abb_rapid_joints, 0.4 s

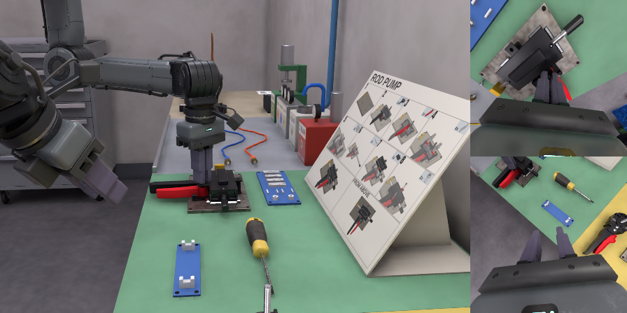R joints 40 99 -115 135 10 -6 -144, 204 -293 170, 42 49 -77, 76 -64 0, 32. L joints -5 -3 -19 97 -53 -96 -157, 335 51 57, 0 0 -100, -76 -65 0, 8. Torso joints 508. Base. Camera 328 -848 388, 8 95 -31, 100 -9 0
T_ROB_R: MoveAbsJ [39.7,98.7,-115.3,134.8,10.3,-6.1,-143.5], vmax, fine, tool0;
T_ROB_R: g_MoveTo 32.0;
T_ROB_L: MoveAbsJ [-4.5,-3.1,-19.3,96.7,-53.1,-95.8,-157.3], vmax, fine, tool0;
T_ROB_L: g_MoveTo 7.7;
Set_torso [508.2];
Set_base [0.0,0.0,0.0];

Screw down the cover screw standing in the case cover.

T_ROB_R: MoveAbsJ [39.7,98.9,-115.3,134.9,10.1,-6.1,-143.5], vmax, fine, tool0;
T_ROB_L: MoveAbsJ [-2.6,-6.7,-14.5,93.3,-71.6,-97.8,-169.6], vmax, fine, tool0;
T_ROB_L: g_MoveTo 0.0;
